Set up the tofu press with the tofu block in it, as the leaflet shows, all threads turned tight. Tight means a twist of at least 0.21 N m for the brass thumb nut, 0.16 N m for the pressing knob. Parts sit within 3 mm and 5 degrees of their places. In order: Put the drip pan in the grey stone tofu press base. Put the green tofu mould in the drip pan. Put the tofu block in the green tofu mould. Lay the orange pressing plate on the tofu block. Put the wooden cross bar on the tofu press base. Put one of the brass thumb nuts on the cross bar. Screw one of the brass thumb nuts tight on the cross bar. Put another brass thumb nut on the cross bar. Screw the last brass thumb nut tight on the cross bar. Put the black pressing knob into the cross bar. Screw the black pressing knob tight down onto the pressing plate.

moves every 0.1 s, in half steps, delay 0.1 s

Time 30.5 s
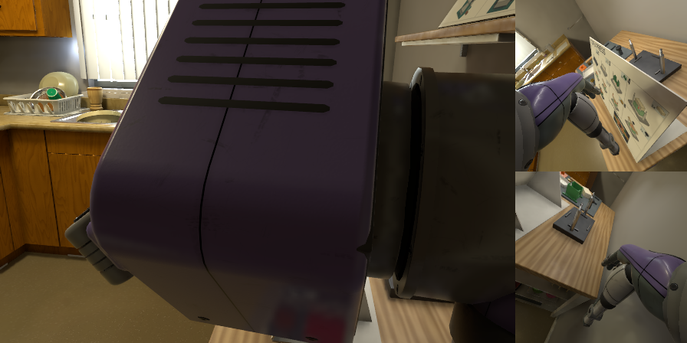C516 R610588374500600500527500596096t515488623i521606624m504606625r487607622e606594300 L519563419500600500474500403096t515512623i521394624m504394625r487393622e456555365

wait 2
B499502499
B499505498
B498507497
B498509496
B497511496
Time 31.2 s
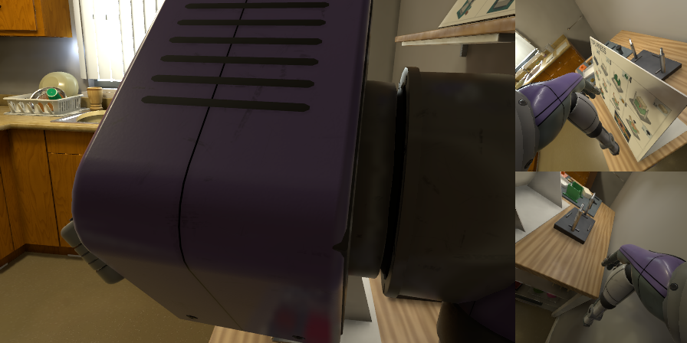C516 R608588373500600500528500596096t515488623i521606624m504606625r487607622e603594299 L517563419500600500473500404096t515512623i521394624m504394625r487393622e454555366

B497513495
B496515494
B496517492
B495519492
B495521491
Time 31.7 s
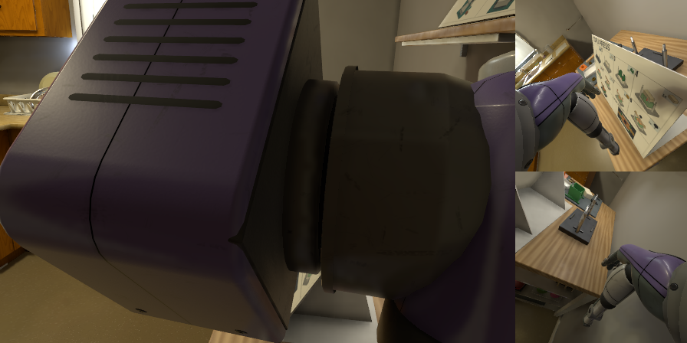C516 R601589372500600500530500595096t515488623i521606624m504606625r487607622e594594298 L511563420500600500471500404096t515512623i521394624m504394625r487393622e447555369

B494523490
B494525490
B494527489
B493528488
B492530488
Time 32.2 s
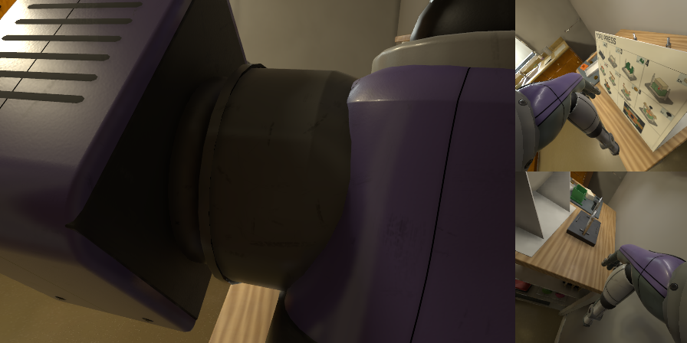C516 R588589370500600500534500594096t515488623i521606624m504606625r487607622e580594296 L501563422500600500467500406096t515512623i521394624m504394625r487393622e435555373

B492530488
B492532487
B492534486
B492535485
B492536485
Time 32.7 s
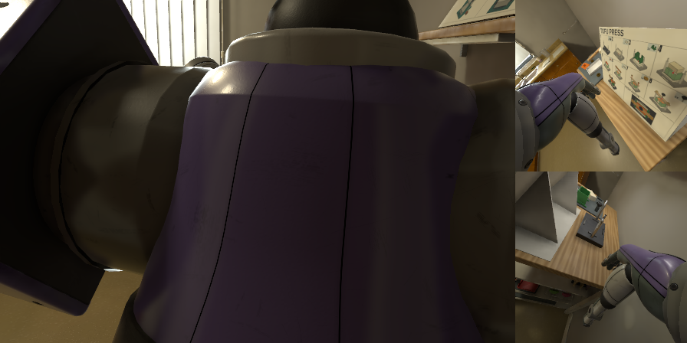C516 R573588368500600500539500592096t515488623i521606624m504606625r487607622e562594295 L489563425500600500462500408096t515512623i521394624m504394625r487393622e421555379

B491537484
B491538484
B491539484
B490539484
B490539484
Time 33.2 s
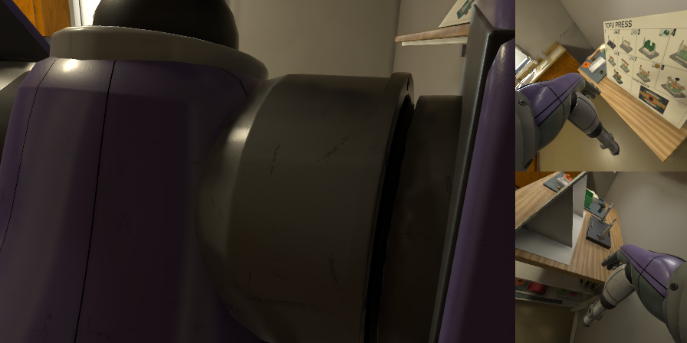C516 R557588367500600500544500590096t515488623i521606624m504606625r487607622e540594295 L477563428500600500457500410096t515512623i521394624m504394625r487393622e405555388

B491539484
B491539484
B490540483
B490541483
B491539484
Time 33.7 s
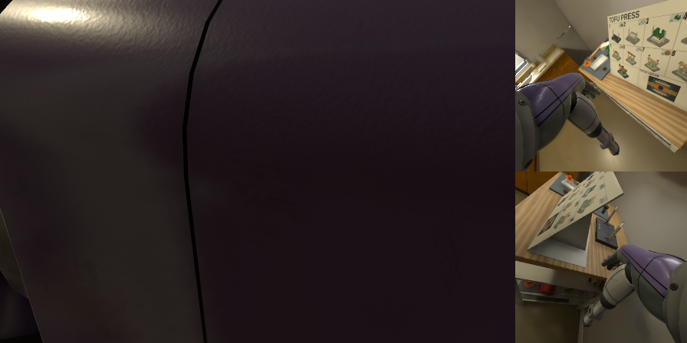C516 R539588367500600500550500587096t515488623i521606624m504606625r487607622e517594296 L463563433500600500451500413096t515512623i521394624m504394625r487393622e389555397

B491539484
B490539483
B490538484
B491538484
B491537484
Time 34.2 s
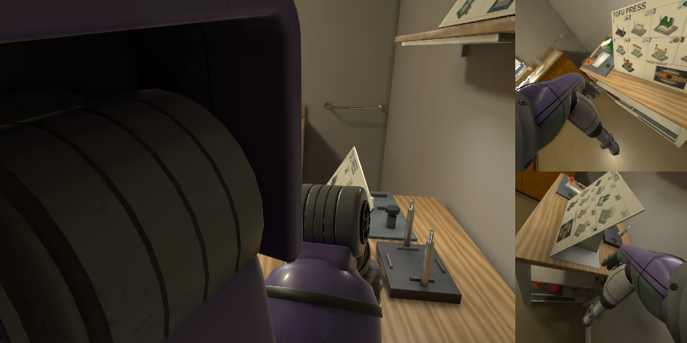C516 R522588368500600500555500583096t515488623i521606624m504606625r487607622e496594298 L449563439500600500446500416096t515512623i521394624m504394625r487393622e374555408

B491537485
B492535486
B492535486
B492533486
B492532487
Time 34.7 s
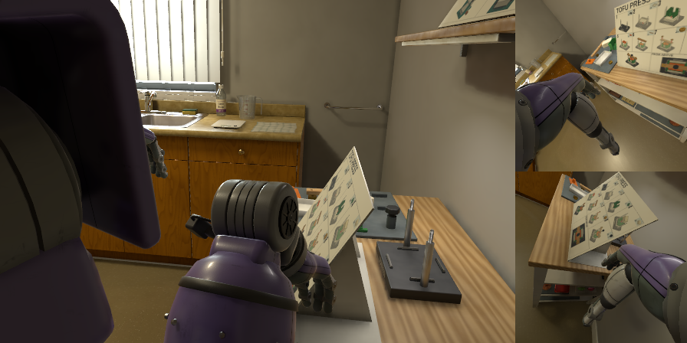C516 R505588370500600500560500580096t515488623i521606624m504606625r487607622e476594302 L437563445500600500441500420096t515512623i521394624m504394625r487393622e360555418

B493530487
B493528488
B493527488
B494525489
B494524490
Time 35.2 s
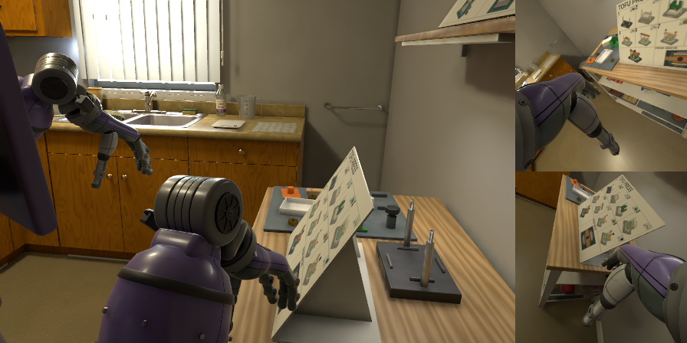C516 R493588372500600500564500577096t515488623i521606624m504606625r487607622e460594306 L428563450500600500437500422096t515512623i521394624m504394625r487393622e350555427

B494522491
B495520492
B496518493
B496516494
B496514494
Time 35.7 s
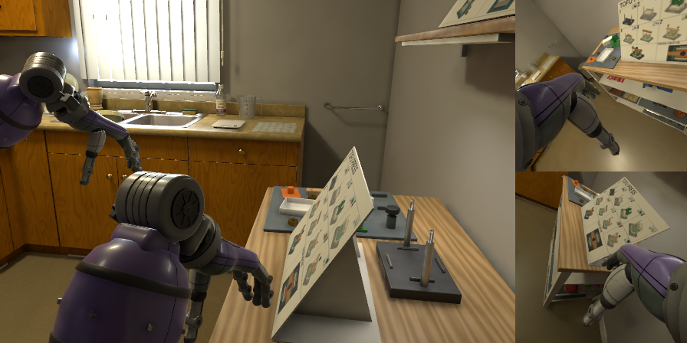C516 R485588374500600500566500575096t515488623i521606624m504606625r487607622e450594309 L422563454500600500435500424096t515512623i521394624m504394625r487393622e343555433

B497512495
B498510496
B498508497
B498505497
B499503498
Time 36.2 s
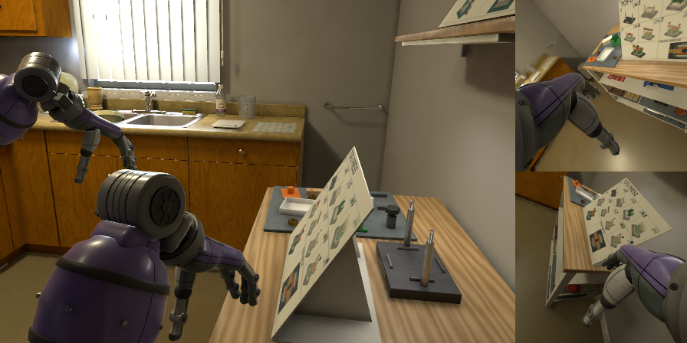C516 R481588375500600500567500574096t515488623i521606624m504606625r487607622e445594310 L420563456500600500434500425096t515512623i521394624m504394625r487393622e340555436

hold
B503502501
B509504503
B514507505
B519510506
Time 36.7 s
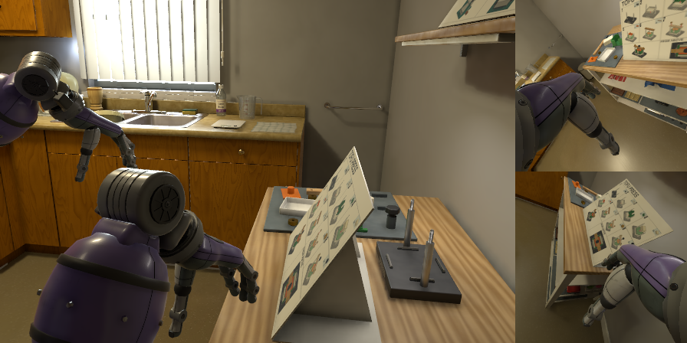C516 R482588379500600500566500575096t515488623i521606624m504606625r487607622e446594314 L420563459500600500434500425096t515512623i521394624m504394625r487393622e340555439

B525513508
B531516509
B535519511
B539521512
B543523514
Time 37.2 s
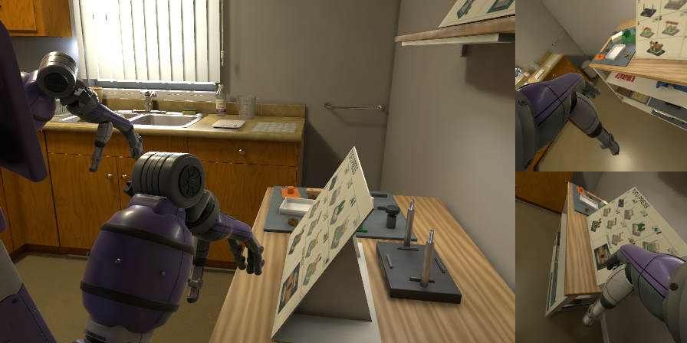C516 R484588402500600500564500577096t515488623i521606624m504606625r487607622e451594336 L420563480500600500437500422096t515512623i521394624m504394625r487393622e341555457

B547525515
B551527516
B554528517
B557530518
B560532519
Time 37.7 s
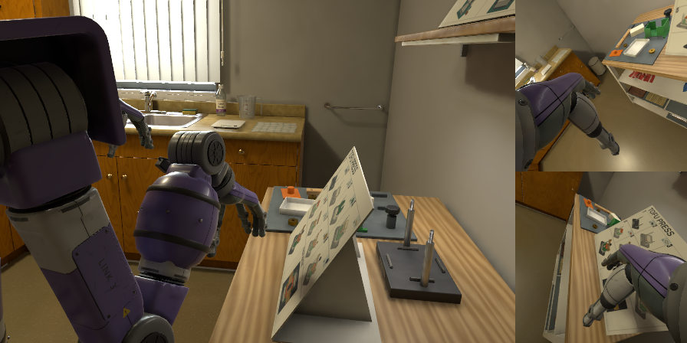C516 R487588444500600500558500581096t515488623i521606624m504606625r487607622e458594371 L417563517500600500443500418096t515512623i521394624m504394625r487393622e340555485

B560532519
B561533519
B563534520
B564534520
B563534520
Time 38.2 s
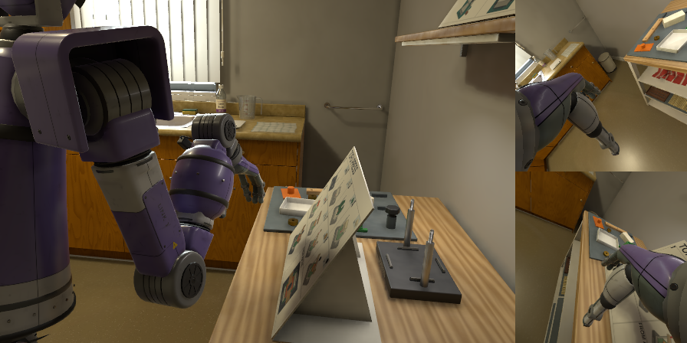C516 R487589490500600500552500586096t515488623i521606624m504606625r487607622e463594415 L411563558500600500449500414096t515512623i521394624m504394625r487393622e337555519

B563534520
B562533520
B561532519
B559531519
B556530518
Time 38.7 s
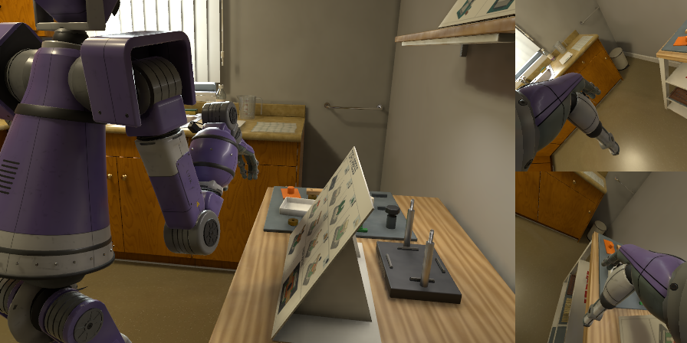C516 R483589530500600499546501589096t515488623i521606624m504606625r487607622e465594458 L404563593500600500455500411096t515512623i521394624m504394625r487393622e331555553

B554529517
B549526515
B546524514
B544523514
B539520513
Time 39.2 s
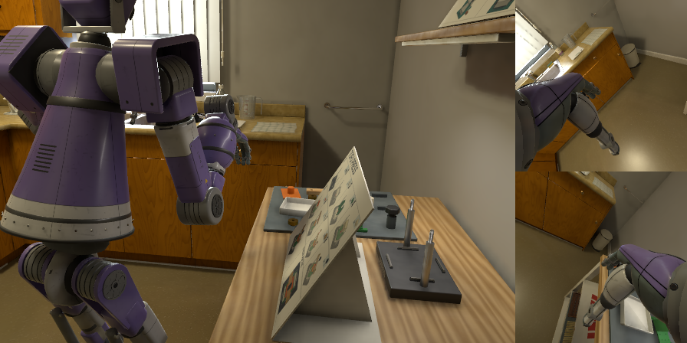C516 R478588566500600500540500591096t515488623i521606624m504606625r487607622e464594493 L395563623500600500461500408096t515512623i521394624m504394625r487393622e325555579

B533518511
B528515509
B524512507
B520510506
B514507504
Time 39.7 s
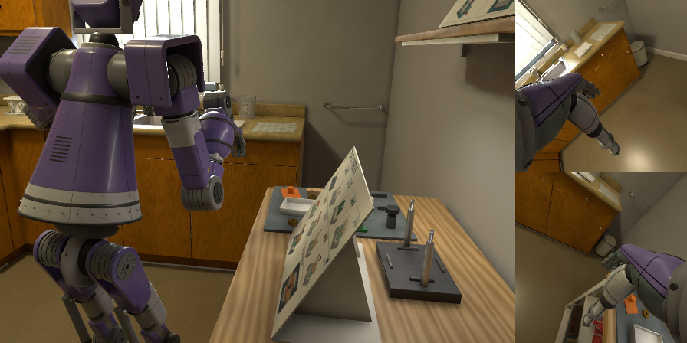C516 R474589585500600500537500593096t515488623i521606624m504606625r487607622e462594512 L389563640500600500464500407096t515512623i521394624m504394625r487393622e321555594

B508504503
hold
hold
hold
hold
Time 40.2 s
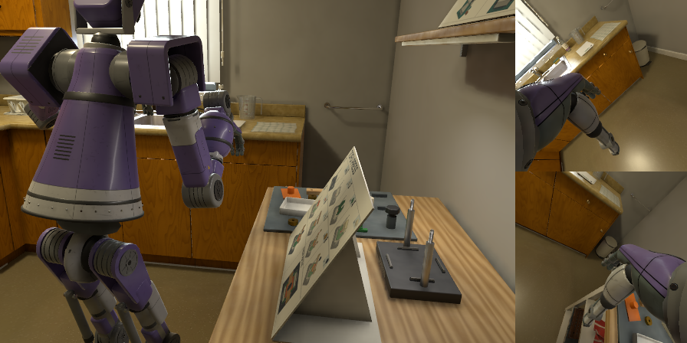C516 R474588587500600500537500593096t515488623i521606624m504606625r487607622e462594514 L388563642500600500464500407096t515512623i521394624m504394625r487393622e320555595

hold
E491500
E468499
E435497
E403496
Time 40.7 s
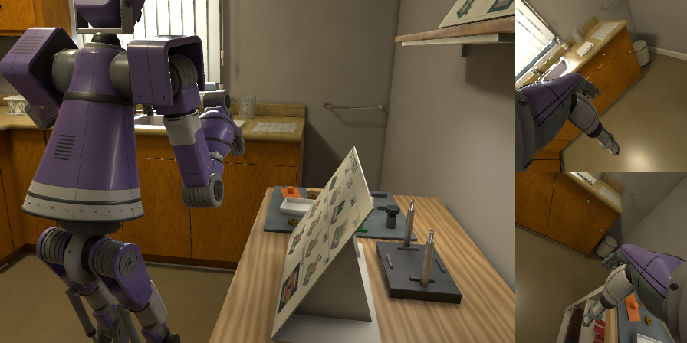C516 R474588588500600500537500593096t515488623i521606624m504606625r487607622e462594514 L388563642500600500464500407096t515512623i521394624m504394625r487393622e320555596

E379495
E367495
E367495
E382496
E410497
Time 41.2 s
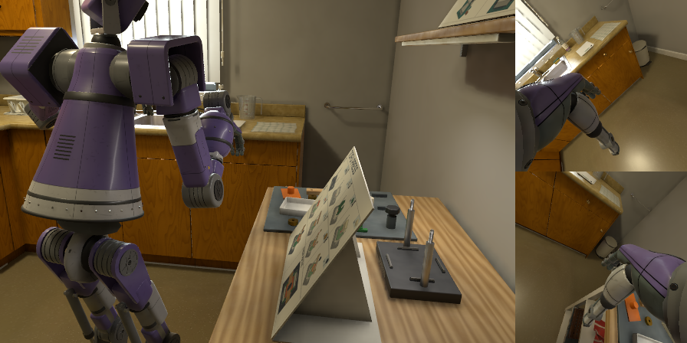C516 R474588588500600500537500593096t515488623i521606624m504606625r487607622e462594514 L388563642500600500464500407096t515512623i521394624m504394625r487393622e320555596

E446498
hold
hold
hold
hold
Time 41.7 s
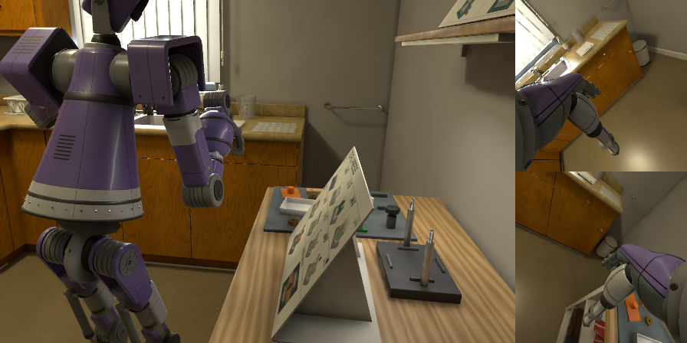C516 R474588588500600500537500593096t515488623i521606624m504606625r487607622e462594514 L388563642500600500464500407096t515512623i521394624m504394625r487393622e320555596

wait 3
R504500501
R510500502503502497500
R521500505504502491500e515498487
R531500507507502487500e527496482
R541500510510504484500e533496475
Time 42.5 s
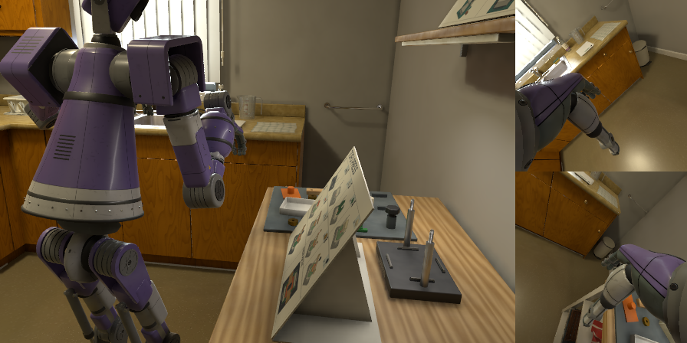C516 R477588589505600502538496593096t515488623i521606624m504606625r487607622e465593512 L388563642500600500464500407096t515512623i521394624m504394625r487393622e320555596

R553498512511504480500e540492470
R560494514514502475500e547488466
R568488516518500469500e553484457
R570484517520498468500e558478454
R574474518521494464500e563468449
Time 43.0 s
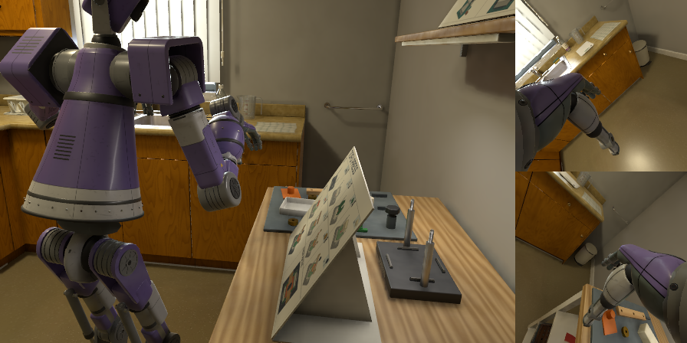C516 R494586593528595515536476590096t515488623i521606624m504606625r487607622e479589503 L388563642500600500464500407096t515512623i521394624m504394625r487393622e320555596

R570470517522488460500e566460446
R564464517520484458500e571452445
R555460519521478456500e572444447
R543456518519470455500e570434449
R526458519515462456500e569424451
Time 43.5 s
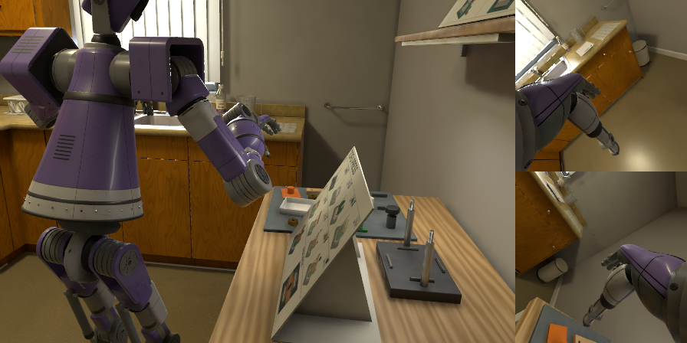C516 R512576599557573538507449586096t515488623i521606624m504606625r487607622e498575489 L388563642500600500464500407096t515512623i521394624m504394625r487393622e320555596

R512460517512456458500e566414456
R497468514508450459500e563404461
R482478506501444461500e557398468
R467490498494440464500e551392477
R460502488487436468500e544388486
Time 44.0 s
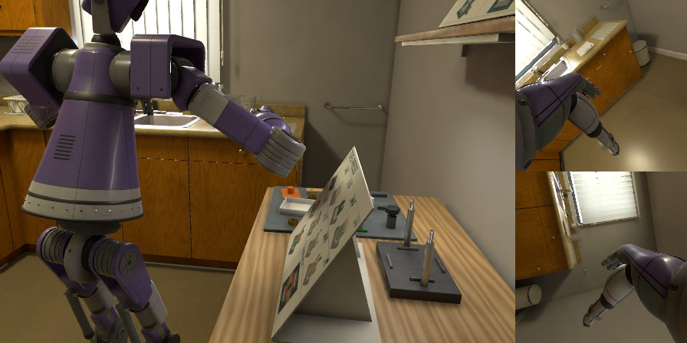C516 R512566604555546570448453572096t515488623i521606624m504606625r487607622e515548479 L388563642500600500464500407096t515512623i521394624m504394625r487393622e320555596

R457514475480436473500
R456524461473434475500
R460530445466434478500
R467534432459438482500
R474534420455442483500e503392530
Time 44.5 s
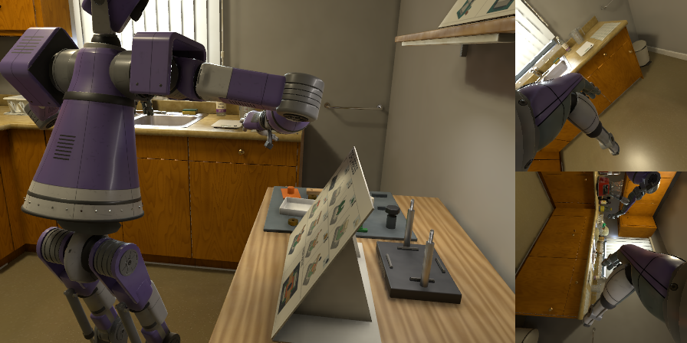C516 R499574592516558580405487528096t515488623i521606624m504606625r487607622e522517481 L388563642500600500464500407096t515512623i521394624m504394625r487393622e320555596

R482530409450446484500e498398533
R496520406450452486500
R504514406447456488500
R509504410447462489500
R514494415449466490500
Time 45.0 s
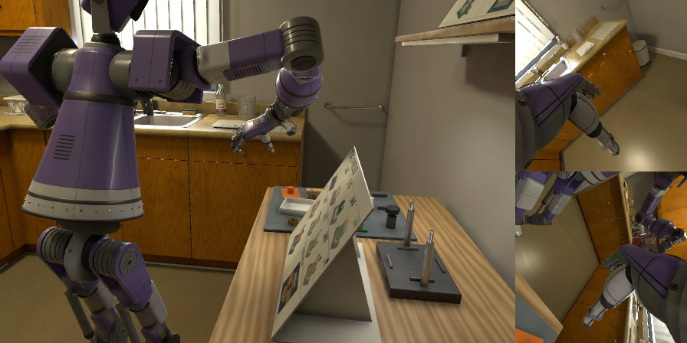C516 R497580568497586551401503488096t515488623i521606624m504606625r487607622e520492492 L388563642500600500464500407096t515512623i521394624m504394625r487393622e320554595

R517486422453472491500
R518482432459476492500
R520480443463480493500e484466531
R517480455468486495500
R512480466475488494500
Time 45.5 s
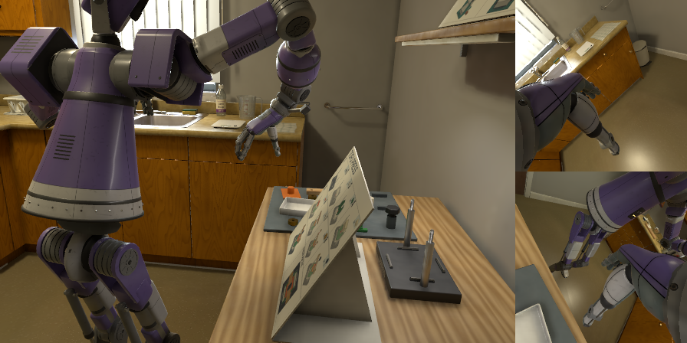C516 R502576547497599512407502464096t515488623i521606624m504606625r487607622e515479501 L388563642500600500464500407096t515512623i521394624m504394625r487393622e320555596

R508484475481492495500
R506490485488496497500
hold
hold
hold
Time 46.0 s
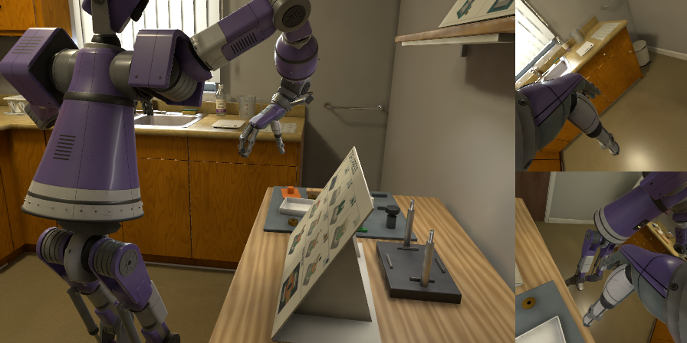C516 R504573542500600500409500459096t515488623i521606624m504606625r487607622e513476503 L388563642500600500464500407096t515512623i521394624m504394625r487393622e320555596

B500499500
B501495499
B503488499
B506481498
B508474497
